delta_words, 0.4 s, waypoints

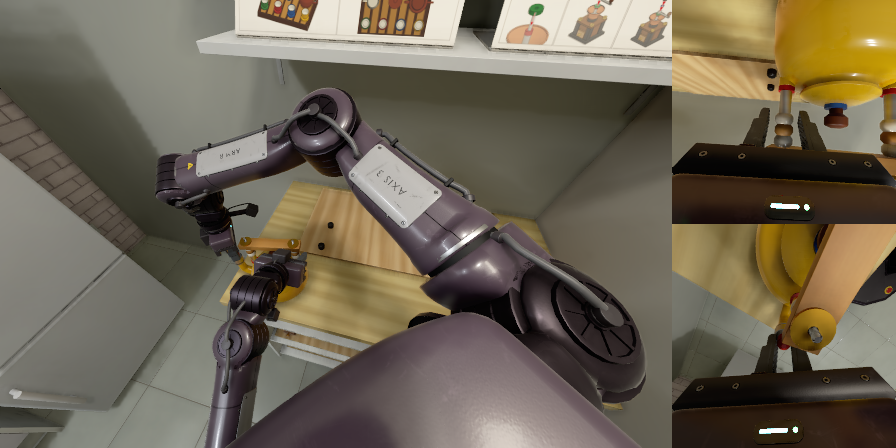R -281 522 356, 0 100 0, 40 0 -92, 16. L -109 512 344, 19 57 80, -97 0 23, 37. Base. Head -35 48. Camera 648, 0 74 67, 100 0 0

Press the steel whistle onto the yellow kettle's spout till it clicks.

R right 0 close 16 L down 1 close 34 B500500500 E501500
